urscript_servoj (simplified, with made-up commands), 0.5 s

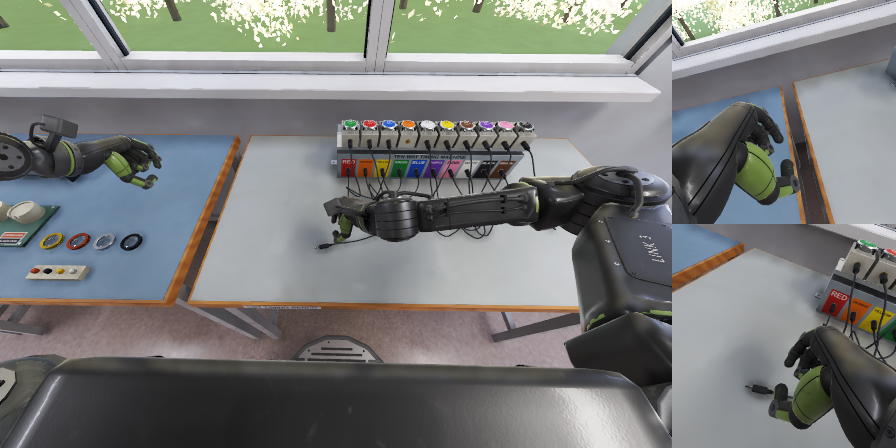R joints 80 34 -101 126 34 -63 109, 399 15 83, -7 41 -91, 99 11 -2, 13, tips 17 27 106, 17 67 108, 7 44 74, -10 40 66, -21 40 59. L joints 55 93 -57 107 95 -41 30, 468 416 193, 15 -40 -90, -98 -18 -8, 13, tips 17 -27 107, 17 -67 108, 6 -44 74, -10 -40 66, -21 -39 59. Torso joints 447. Base. Head 1 56. Camera 94 4 554, 56 1 -83, 2 -100 0
right: servoj([1.3964, 0.5986, -1.7570, 2.2028, 0.5877, -1.0919, 1.8996])
right: rq_move(221)
right: set_thumb([0.017, 0.027, 0.106])
right: set_index([0.017, 0.067, 0.108])
right: set_middle([0.007, 0.044, 0.074])
right: set_ring([-0.010, 0.040, 0.066])
right: set_little([-0.021, 0.040, 0.059])
left: servoj([0.9623, 1.6295, -0.9878, 1.8599, 1.6518, -0.7079, 0.5275])
left: rq_move(221)
left: set_thumb([0.017, -0.027, 0.107])
left: set_index([0.017, -0.067, 0.108])
left: set_middle([0.006, -0.044, 0.074])
left: set_ring([-0.010, -0.040, 0.066])
left: set_little([-0.021, -0.039, 0.059])
set_torso([0.447])
set_base([0.000, 0.000, 0.0000])
set_head([0.0213, 0.9697])

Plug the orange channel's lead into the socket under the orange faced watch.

right: servoj([1.3010, 0.5972, -1.8303, 2.1004, 0.4799, -0.9175, 1.8191])
right: rq_move(222)
right: set_thumb([0.016, 0.027, 0.106])
right: set_index([0.017, 0.066, 0.108])
left: set_thumb([0.017, -0.028, 0.106])
set_base([0.000, 0.000, -0.0001])
